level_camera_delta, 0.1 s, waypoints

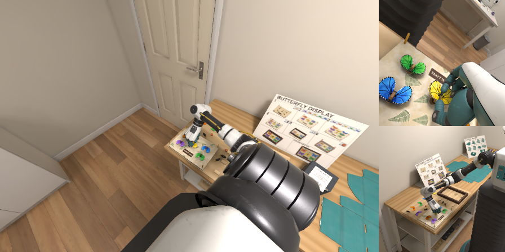R 25 693 455, 0 100 1, -63 0 -78, 8, tips 17 29 108, 18 59 109, 7 45 65, -10 42 57, -22 42 52. Base. Head -46 49. Camera 739, 0 75 66, 100 0 0

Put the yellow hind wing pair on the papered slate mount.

R500499501500501500492t500503497i501493497m500500500r500500500l500500500 B500500500 E502500
